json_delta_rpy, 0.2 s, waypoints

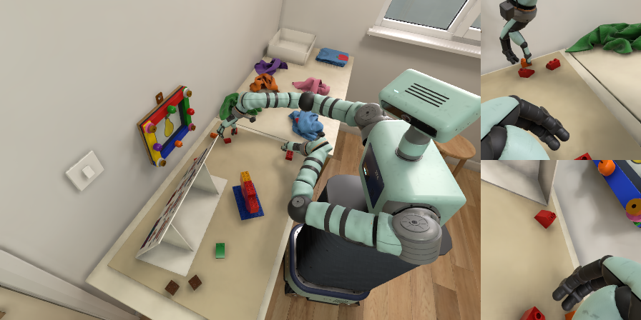R 668 -312 58, 0 0 -100, 87 49 0, 41, tips 12 12 105, 18 66 105, 3 66 105. L 349 -268 61, -7 -49 -87, -99 15 0, 42, tips 13 -12 104, 18 -66 105, 3 -67 105. Base. Camera 539 528 868, 4 -65 -76, -99 -14 6

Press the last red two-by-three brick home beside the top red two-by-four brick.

{"right": {"position": {"x": 0.0, "y": -0.1, "z": -0.1}, "thumb": {"thumb_x": 0.1, "thumb_y": -0.6, "thumb_z": 0.0}, "index": {"index_x": -0.6, "index_y": -0.8, "index_z": 0.0}}, "left": {"position": {"x": 1.0, "y": 0.4, "z": -8.7}, "thumb": {"thumb_x": 0.2, "thumb_y": 0.1, "thumb_z": 0.0}, "middle": {"middle_x": 0.0, "middle_y": 0.1, "middle_z": 0.0}}}
